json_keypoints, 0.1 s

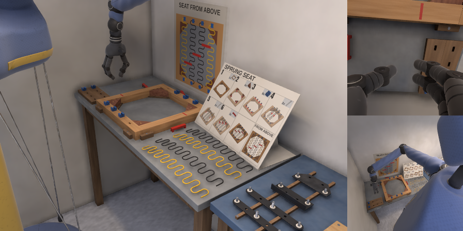R 679 34 115, 0 8 -100, -93 37 3, 30, tips 0 -27 176, 15 26 178, -15 26 178. Base. Camera -541 -1128 696, 75 49 -45, 55 -84 0
{"arm": {"points": [678.9, 24.8, 234.8, 701.9, 25.3, 114.4, 655.3, 43.6, 116.0], "thumb": [0.0, -27.0, 176.4], "index": [15.2, 25.6, 177.8], "middle": [-15.2, 25.5, 178.2]}, "base": [0.0, 0.0, 0.000]}

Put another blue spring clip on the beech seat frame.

{"arm": {"points": [662.6, 80.6, 234.6, 686.6, 83.3, 114.4, 640.0, 101.6, 115.9], "thumb": [0.0, -27.2, 176.3], "index": [15.2, 25.8, 177.8], "middle": [-15.2, 25.7, 178.2]}}
